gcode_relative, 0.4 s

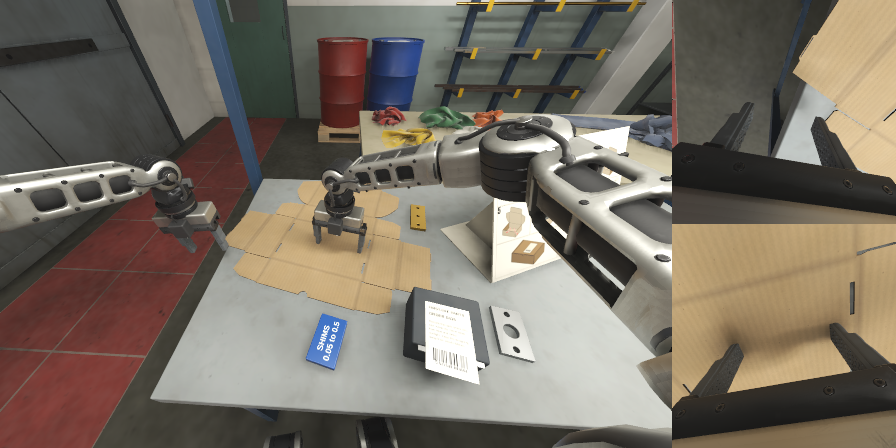R 517 -75 15, 0 0 -100, -42 -91 0, 105. L 526 254 46, 0 -5 -100, -9 -99 5, 70. Base. Head -8 44. Camera 120 -11 473, 71 -10 -69, -14 -99 0

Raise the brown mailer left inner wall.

T1 G91 G1 X-1.5 Y9.6 Z-4.0 A-0.1 B-0.3 C5.7 S105.4
